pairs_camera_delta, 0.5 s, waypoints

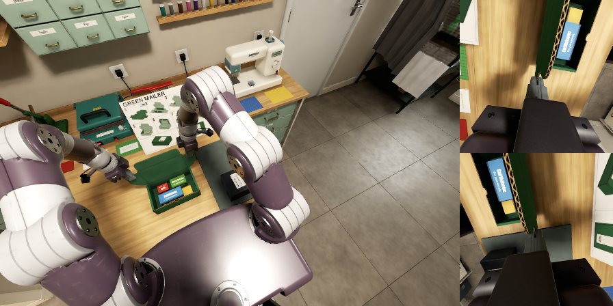R -185 5 822, -16 60 79, -44 -76 49, 2. L -414 100 762, 16 47 87, 44 75 -49, 2. Base. Camera 872, 0 -54 -84

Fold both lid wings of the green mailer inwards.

R: position x=+2 y=+15 z=-5 rotation rx=+0.0 ry=+16.7 rz=+25.3 grip=-1 | L: position x=+12 y=+11 z=-2 rotation rx=-0.4 ry=-16.5 rz=-25.6 grip=-2 | base forward=+0 left=+0 turn_left=+0.0
